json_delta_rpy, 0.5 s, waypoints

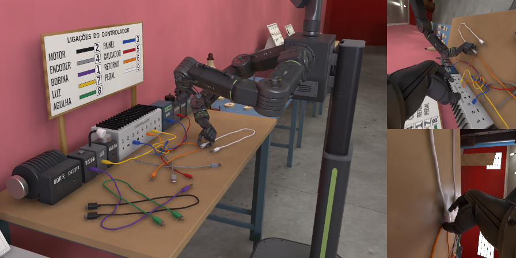R 424 149 11, 8 71 -70, -99 14 3, 16, tips 10 18 104, 14 57 105, 6 37 56, -9 35 49, -18 34 44. L 452 370 241, 57 -5 -82, 9 100 0, 18, tips 12 -18 104, 13 -60 106, 6 -37 62, -8 -34 55, -18 -33 50. Base. Camera -146 1685 652, 35 -88 -33, -92 -38 2

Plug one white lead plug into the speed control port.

{"right": {"position": {"x": 0.2, "y": -7.4, "z": 18.1}, "rotation": {"roll": -0.8, "pitch": -0.9, "yaw": 0.0}, "grip": 0.22, "thumb": {"thumb_x": 3.2, "thumb_y": -0.1, "thumb_z": 1.2}, "index": {"index_x": -0.8, "index_y": 3.7, "index_z": 0.5}, "middle": {"middle_x": 0.0, "middle_y": 0.3, "middle_z": 6.0}, "ring": {"ring_x": 0.0, "ring_y": -1.2, "ring_z": 6.2}, "little": {"little_x": 0.9, "little_y": -1.5, "little_z": 3.7}}, "left": {"position": {"x": 0.1, "y": 0.1, "z": -0.2}, "thumb": {"thumb_x": 0.0, "thumb_y": -0.1, "thumb_z": 0.0}, "index": {"index_x": -0.1, "index_y": -0.1, "index_z": 0.0}, "middle": {"middle_x": 0.0, "middle_y": 0.0, "middle_z": 0.1}, "ring": {"ring_x": 0.0, "ring_y": 0.0, "ring_z": -0.7}, "little": {"little_x": 0.2, "little_y": 0.0, "little_z": 0.0}}, "base": {"forward": 0.0, "left": -0.1, "turn_left": 0.0}}
